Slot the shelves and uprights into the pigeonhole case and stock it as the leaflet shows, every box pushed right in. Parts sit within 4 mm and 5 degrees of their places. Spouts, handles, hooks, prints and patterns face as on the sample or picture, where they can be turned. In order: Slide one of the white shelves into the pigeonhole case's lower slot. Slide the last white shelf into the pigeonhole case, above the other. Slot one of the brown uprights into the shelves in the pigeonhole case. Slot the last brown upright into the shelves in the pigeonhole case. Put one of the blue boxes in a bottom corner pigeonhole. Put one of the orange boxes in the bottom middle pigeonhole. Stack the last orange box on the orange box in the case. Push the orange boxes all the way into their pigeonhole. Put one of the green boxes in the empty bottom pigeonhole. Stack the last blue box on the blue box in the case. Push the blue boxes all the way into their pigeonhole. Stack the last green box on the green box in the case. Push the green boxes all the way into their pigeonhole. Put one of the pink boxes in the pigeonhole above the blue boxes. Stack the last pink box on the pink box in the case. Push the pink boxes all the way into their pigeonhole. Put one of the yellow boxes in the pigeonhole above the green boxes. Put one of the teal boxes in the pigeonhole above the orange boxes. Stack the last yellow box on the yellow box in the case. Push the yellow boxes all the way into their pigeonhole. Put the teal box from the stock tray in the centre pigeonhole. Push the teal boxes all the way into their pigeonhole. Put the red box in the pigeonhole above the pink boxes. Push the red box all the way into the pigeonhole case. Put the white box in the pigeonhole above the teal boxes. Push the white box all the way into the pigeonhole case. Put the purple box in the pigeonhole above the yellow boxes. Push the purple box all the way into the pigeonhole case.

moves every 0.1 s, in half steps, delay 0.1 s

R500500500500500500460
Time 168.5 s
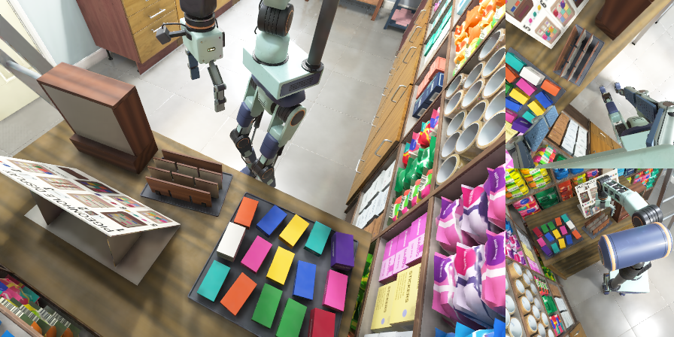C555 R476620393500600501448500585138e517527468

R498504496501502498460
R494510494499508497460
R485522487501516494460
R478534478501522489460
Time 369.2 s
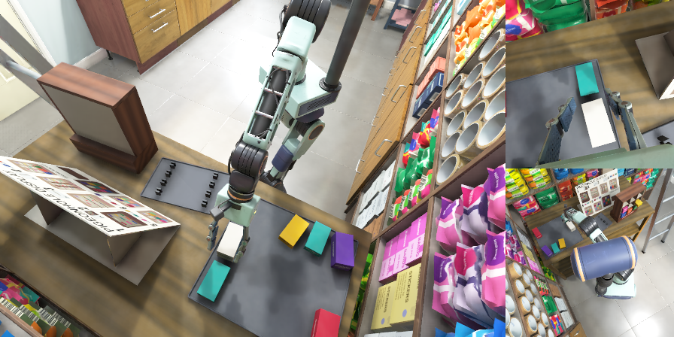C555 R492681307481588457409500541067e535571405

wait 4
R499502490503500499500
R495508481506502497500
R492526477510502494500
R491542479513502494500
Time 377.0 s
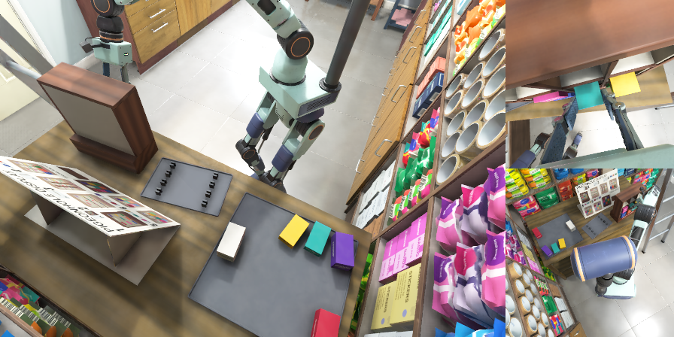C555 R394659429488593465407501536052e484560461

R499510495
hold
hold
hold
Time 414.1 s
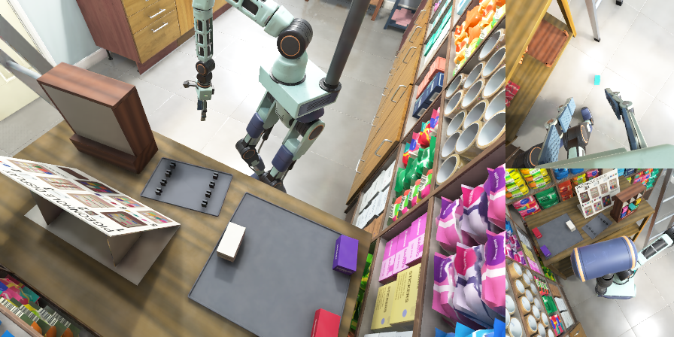C555 R450748509484599500469495595070e470591514

R524592543496514511500
R524594543494514510500
R522594542494516510500e556610587
R524594543496516511500
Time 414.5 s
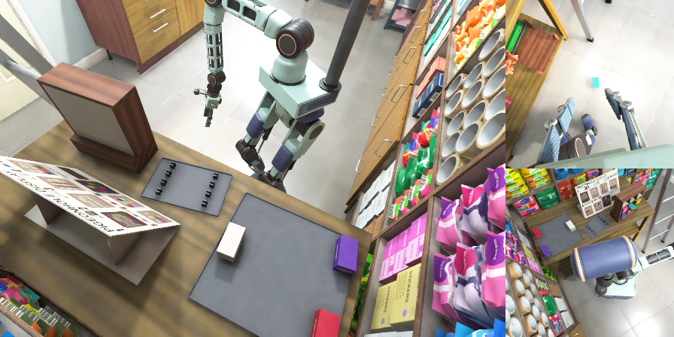C555 R455769518476597498481497598070e476613533

R523590541496514511500
R521584540497514510500
R517564531498512508500
R511540520497508505500
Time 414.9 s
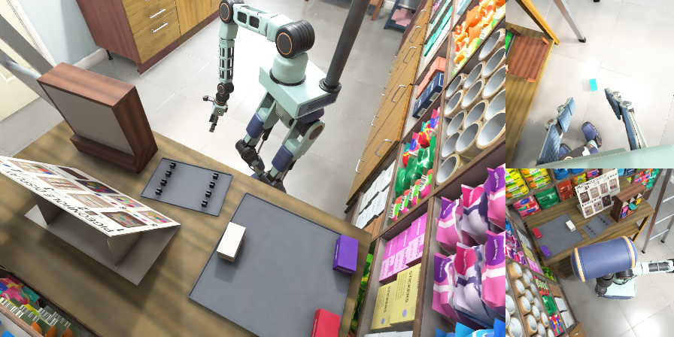C555 R460788527468595498492499600070e490636547

R506518510
hold
hold
hold
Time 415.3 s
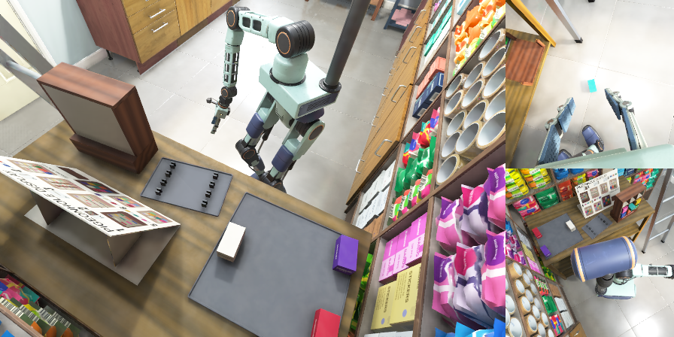C555 R461794530466594498496501600070e496642550

hold
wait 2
R500502500
R500512500e501512498
R500524500e500524500
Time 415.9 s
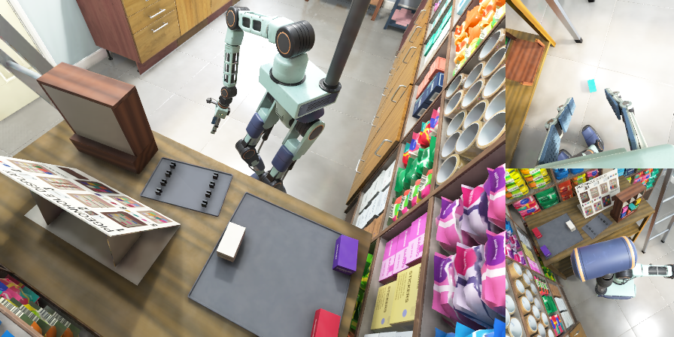C555 R461794530466594498496500600070e495642550

R500536500e500536500
R500544500e500546500
R500554500e501554498
R500552500e501552498
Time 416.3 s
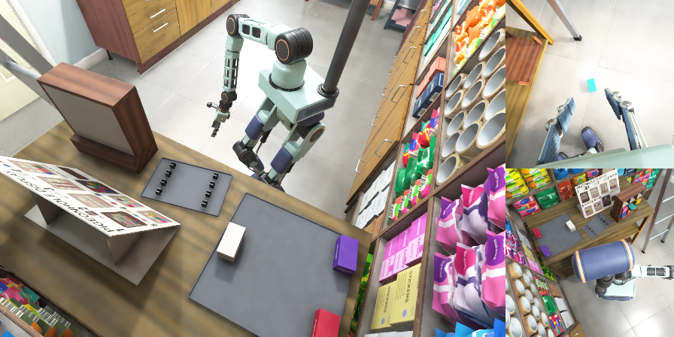C555 R461803530466594498496500600070e496650550

R500542500e500542500
R500540500e500542500
R501540498e498540499
R500540500e498540499
